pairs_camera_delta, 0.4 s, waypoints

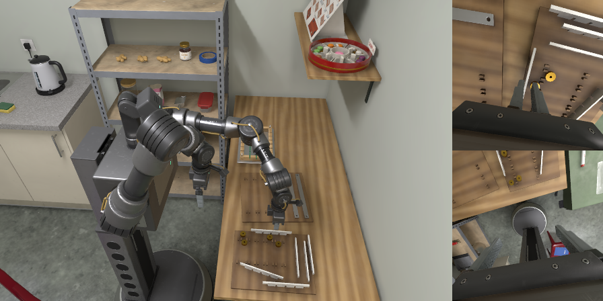R -84 156 1244, 1 75 66, -12 65 -75, 110. L 217 322 1436, 1 75 66, -9 66 -75, 15. Base. Camera 1268, -1 -75 -66

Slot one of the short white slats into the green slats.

R: position x=+0 y=+0 z=+0 | L: position x=+1 y=+34 z=+30 | base forward=+0 left=+0 turn_left=+0.0
